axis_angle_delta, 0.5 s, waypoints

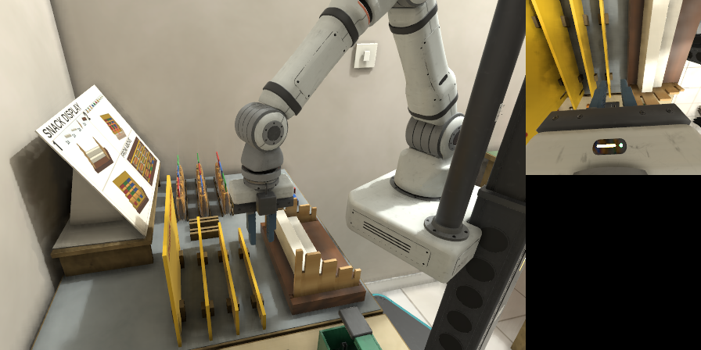R 117 520 144, 0 0 -100, -39 -92 0, 25. Base. Camera -288 836 537, 70 -55 -45, -62 -79 0

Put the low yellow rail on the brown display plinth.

position: 1.6 1.2 -7.9; rotation: 0.00 0.00 -1.00 1.5
base: 0.0 0.0 0.0
